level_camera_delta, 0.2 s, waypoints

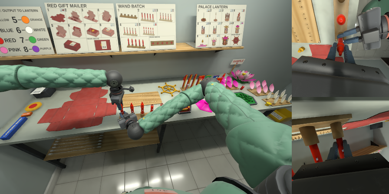R -160 540 428, -52 31 80, -84 0 -54, 18. L -164 472 433, -1 100 0, -6 0 -100, 23. Base. Camera 612, 0 67 75, 100 0 0

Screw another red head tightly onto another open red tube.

R500500500500500500482 L500508500500500500496 B500500500
